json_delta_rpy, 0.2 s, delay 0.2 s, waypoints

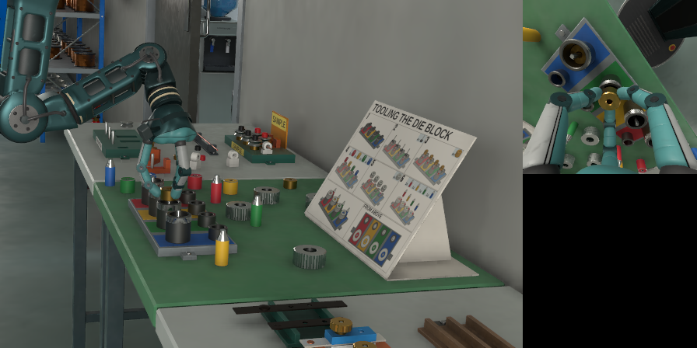R 296 -46 891, 2 -6 -100, -33 94 -6, 27, tips 0 -22 152, 18 11 152, -19 11 152. Base. Camera -43 -1561 1296, 32 92 -23, 95 -31 6

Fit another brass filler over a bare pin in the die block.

{"arm": {"position": {"x": 0.2, "y": 0.1, "z": -8.4}, "rotation": {"roll": 0.0, "pitch": -0.3, "yaw": 0.3}, "grip": 0.09, "thumb": {"thumb_x": 0.0, "thumb_y": 12.1, "thumb_z": -5.3}, "index": {"index_x": -16.8, "index_y": -10.4, "index_z": -8.8}, "middle": {"middle_x": 14.3, "middle_y": -8.4, "middle_z": -7.2}}, "base": {"forward": 0.4, "left": 0.0, "turn_left": 0.0}}
